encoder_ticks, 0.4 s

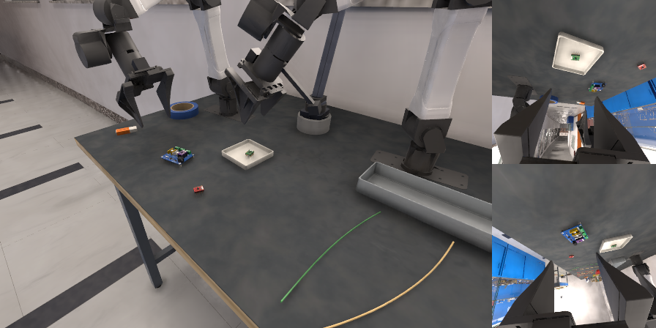R joints -8 10 101 71 51 -90, 375 -271 100, 6 62 -78, -99 14 4, 74. L joints 57 4 105 38 75 -30, 253 -40 120, 7 -58 -81, 100 0 8, 75. Camera 718 297 360, -65 -52 -55, -61 79 -2
1958,2163,3194,2860,2631,1028,74,2698,2094,3242,2482,2901,1705,75

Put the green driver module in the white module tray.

done
